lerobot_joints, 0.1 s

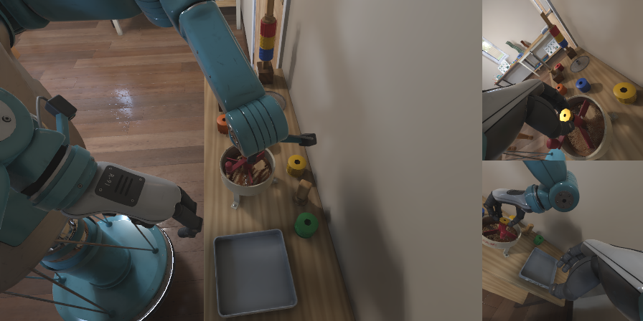R joints 94 27 -74 129 -124 108 -89, 438 -68 243, 0 0 -100, 100 0 0, 36, tips 15 22 124, 24 72 126, 6 72 125. L joints 108 7 -117 67 98 -105 165, 536 152 137, 1 0 -100, 32 -95 0, 24, tips 14 -27 124, 24 -66 126, 6 -66 125. Torso joints 256. Base. Camera 562 -191 586, -7 58 -81, 99 11 -1
{"right_j1.pos": 93.5, "right_j2.pos": 27.1, "right_j3.pos": -74.2, "right_j4.pos": 129.3, "right_j5.pos": -124.3, "right_j6.pos": 107.9, "right_j7.pos": -88.9, "right_grip.pos": 37, "right_thumb_x.pos": 15.1, "right_thumb_y.pos": 21.5, "right_thumb_z.pos": 124.4, "right_index_x.pos": 23.9, "right_index_y.pos": 72.4, "right_index_z.pos": 125.6, "right_middle_x.pos": 6.2, "right_middle_y.pos": 72.4, "right_middle_z.pos": 125.2, "left_j1.pos": 107.7, "left_j2.pos": 6.5, "left_j3.pos": -117.5, "left_j4.pos": 67.4, "left_j5.pos": 98.5, "left_j6.pos": -104.7, "left_j7.pos": 165.2, "left_grip.pos": 25, "left_thumb_x.pos": 13.8, "left_thumb_y.pos": -27.0, "left_thumb_z.pos": 124.1, "left_index_x.pos": 23.9, "left_index_y.pos": -66.1, "left_index_z.pos": 125.8, "left_middle_x.pos": 5.9, "left_middle_y.pos": -65.6, "left_middle_z.pos": 124.9, "t1.pos": 255.9, "forward.pos": 0.0, "left.pos": 0.0, "turn_left.pos": 0.0}

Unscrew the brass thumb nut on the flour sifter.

{"right_j1.pos": 93.7, "right_j2.pos": 27.0, "right_j3.pos": -74.1, "right_j4.pos": 129.3, "right_j5.pos": -124.2, "right_j6.pos": 108.1, "right_j7.pos": -88.8, "right_grip.pos": 38, "right_thumb_x.pos": 15.2, "right_thumb_y.pos": 20.8, "right_thumb_z.pos": 124.8, "right_index_x.pos": 23.4, "right_index_y.pos": 72.3, "right_index_z.pos": 125.9, "right_middle_x.pos": 6.3, "right_middle_y.pos": 72.6, "right_middle_z.pos": 125.3, "left_j1.pos": 112.7, "left_j2.pos": 10.9, "left_j3.pos": -120.5, "left_j4.pos": 84.7, "left_j5.pos": 87.8, "left_j6.pos": -96.0, "left_j7.pos": 150.8, "left_grip.pos": 35, "left_thumb_x.pos": 14.8, "left_thumb_y.pos": -22.0, "left_thumb_z.pos": 124.0, "left_index_x.pos": 24.0, "left_index_y.pos": -70.6, "left_index_z.pos": 125.8, "left_middle_x.pos": 5.9, "left_middle_y.pos": -71.6, "left_middle_z.pos": 124.9, "t1.pos": 255.2, "forward.pos": -0.2, "left.pos": -0.2, "turn_left.pos": 0.0}
